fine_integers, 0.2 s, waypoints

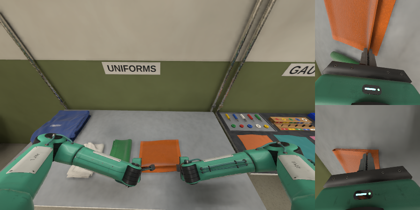R 407 -152 828, 47 0 -88, -88 -1 -47, 3. L 400 117 829, 47 0 -88, -88 0 -47, 3. Base. Head 0 40. Camera 140 0 1561, 76 0 -64, 0 -100 0
40738,-15243,82831,-19605,19459,-4886,264,39962,11663,82930,-19459,19512,-4790,291,0,0,0,5,6970

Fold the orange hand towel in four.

39606,-15368,82434,-19598,19457,-4910,0,38801,11538,82678,-19449,19516,-4778,0,-2,12,4,3,6970
